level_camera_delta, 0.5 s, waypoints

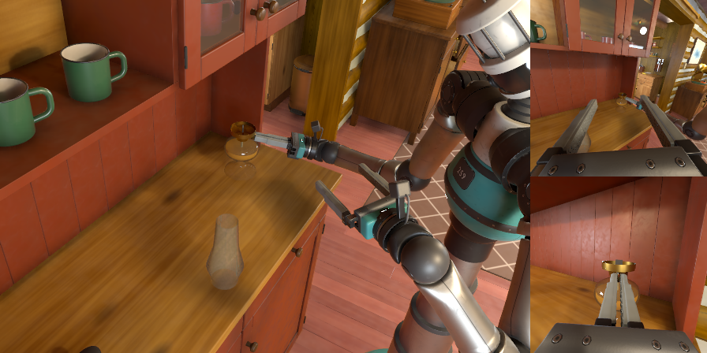R 47 820 1263, -99 -16 1, 1 3 100, 5. L 187 553 731, -42 7 91, 89 -18 42, 80. Camera 949, 5 61 79, 100 -8 0

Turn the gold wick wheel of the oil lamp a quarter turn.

R500499500460497502495 L500500500
